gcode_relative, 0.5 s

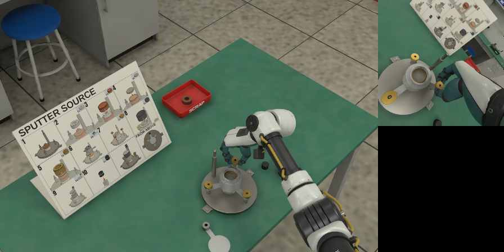R 569 -499 74, 0 0 -100, 92 39 0, 16, tips 15 30 124, 24 59 126, 6 62 125, -10 42 56, -22 42 51. Base. Camera 35 178 1166, 50 -45 -74, -68 -73 -1

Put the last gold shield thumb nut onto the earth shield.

G91 G1 X0.1 Y-0.6 Z-9.6 A0.0 B0.0 C0.0 S1.2
